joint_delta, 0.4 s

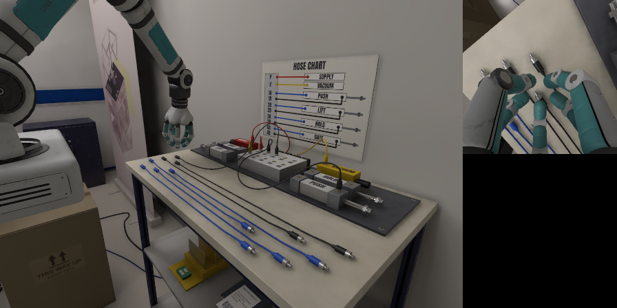R joints -29 35 98 16 42 105, 545 318 74, -1 20 -98, 5 -98 -20, 28, tips 0 -22 147, 21 -7 147, 13 18 146, -13 18 146, -21 -7 147. Torso joints 720. Base. Camera 130 -552 324, 59 75 -30, 79 -62 -1

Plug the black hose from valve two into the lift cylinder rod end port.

R502514505510479490501t500499500i501500500m500500500r499501501l499500500 B500500500
